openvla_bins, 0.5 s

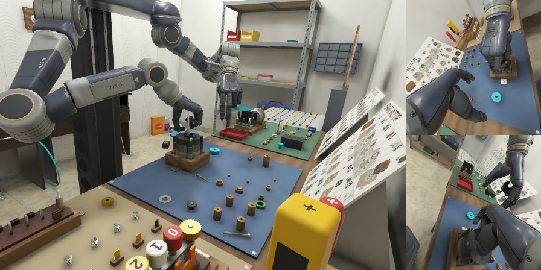R -50 -13 773, 1 91 41, 80 -26 54, 9, tips 17 30 106, 18 64 108, 6 43 74, -10 41 66, -22 39 60. L 72 -79 819, -7 95 32, -4 -32 95, 86, tips 15 4 124, 24 -97 125, 7 -97 125, -10 -40 66, -21 -39 59. Base. Camera 332, 6 -95 -32

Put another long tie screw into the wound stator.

134 84 107 125 124 129 25 128 128 128 128 128 128 128 128 128 128 128 128 128 128 128 128 128 128 128 128 128 230 128 128 128 128 128 128 128 128 128 128 128 128 128 128 128 128 128 128
